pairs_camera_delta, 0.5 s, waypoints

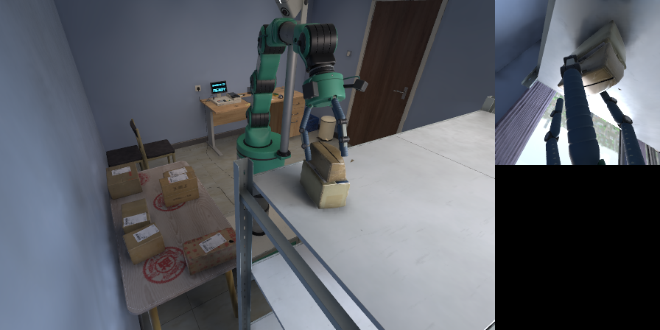R 218 -26 648, 12 99 0, -18 3 98, 102. Camera 1190, 0 -85 -53

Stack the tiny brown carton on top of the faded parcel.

position x=-13 y=-71 z=-14 grip=+13
